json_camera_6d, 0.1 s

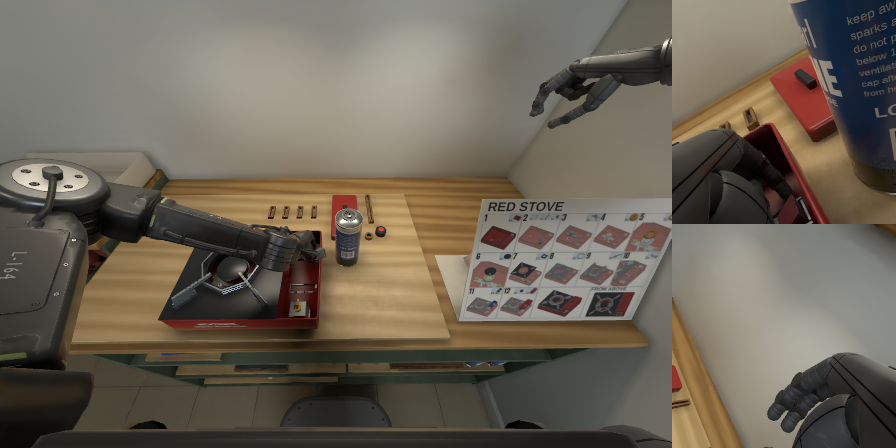R 358 -184 379, -16 45 88, -51 -80 31, 20, tips 13 23 104, 20 56 106, 5 56 105, -8 34 56, -18 33 50. L -62 85 623, 25 63 73, 2 76 -65, 14, tips 12 -21 104, 13 -58 105, 6 -36 61, -8 -34 53, -18 -32 48. Base. Head 0 48. Camera 567, 0 -67 -74
{"right": {"position": [0.358, -0.184, 0.379], "rotation": [-0.846, 0.396, -0.358, -0.508, -0.803, 0.312], "gripper": 0.020, "thumb": [0.013, 0.023, 0.104], "index": [0.020, 0.056, 0.106], "middle": [0.005, 0.056, 0.105], "ring": [-0.008, 0.034, 0.056], "little": [-0.018, 0.033, 0.050]}, "left": {"position": [-0.062, 0.085, 0.623], "rotation": [0.969, -0.173, -0.176, 0.017, 0.755, -0.655], "gripper": 0.014, "thumb": [0.012, -0.021, 0.104], "index": [0.013, -0.058, 0.105], "middle": [0.006, -0.036, 0.061], "ring": [-0.008, -0.034, 0.053], "little": [-0.018, -0.032, 0.048]}, "base": [0.000, 0.000, 0.000], "head": [-0.001, 0.836]}

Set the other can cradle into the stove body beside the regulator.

{"right": {"position": [0.358, -0.184, 0.379], "rotation": [-0.846, 0.396, -0.358, -0.508, -0.803, 0.312], "gripper": 0.019, "thumb": [0.013, 0.023, 0.104], "index": [0.020, 0.055, 0.106], "middle": [0.005, 0.055, 0.105], "ring": [-0.008, 0.034, 0.056], "little": [-0.017, 0.033, 0.050]}, "left": {"position": [-0.062, 0.083, 0.621], "rotation": [0.969, -0.175, -0.173, 0.019, 0.755, -0.656], "gripper": 0.014, "thumb": [0.012, -0.021, 0.104], "index": [0.013, -0.057, 0.105], "middle": [0.006, -0.037, 0.062], "ring": [-0.009, -0.034, 0.054], "little": [-0.018, -0.032, 0.049]}, "base": [0.000, 0.000, 0.000], "head": [-0.001, 0.836]}
